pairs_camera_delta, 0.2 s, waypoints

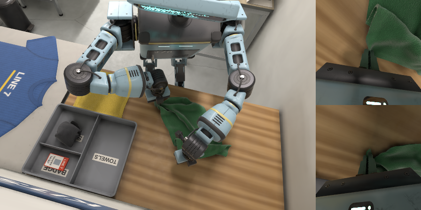R -5 -7 997, -3 47 88, 95 -27 17, 3. L 120 247 874, -6 47 88, 96 -23 18, 4. Base. Camera 1698, 5 -46 -89

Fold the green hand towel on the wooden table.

R: position x=-4 y=+4 z=+5 rotation rx=+0.4 ry=-1.0 rz=+0.6 grip=-3 | L: position x=-1 y=+3 z=+5 rotation rx=+0.3 ry=-0.3 rz=+0.1 grip=-4 | base forward=+0 left=+0 turn_left=+0.0
